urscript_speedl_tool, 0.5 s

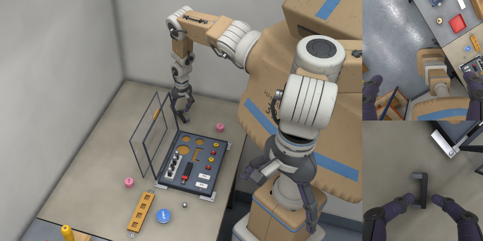R -10 1226 1272, 0 100 0, -90 0 -43, 27, tips 0 -22 146, 0 22 147. L 165 609 402, -2 100 -1, -66 0 75, 126, tips 0 75 146, 0 -74 147. Base. Camera 1275, -1 71 70, 100 1 0

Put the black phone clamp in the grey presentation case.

speedl(in_tool([0.001, 0.002, 0.011, 0.00, 0.00, 0.00]), a=5) # right
rq_move(202) # right
set_thumb([0.000, 0.000, 0.000]) # right
set_index([0.000, 0.000, 0.000]) # right
speedl(in_tool([0.001, -0.001, 0.000, 0.00, 0.00, 0.00]), a=5) # left
rq_move(0) # left
set_thumb([0.000, 0.000, 0.000]) # left
set_index([0.000, 0.000, 0.000]) # left
set_base([0.000, 0.000, 0.000])
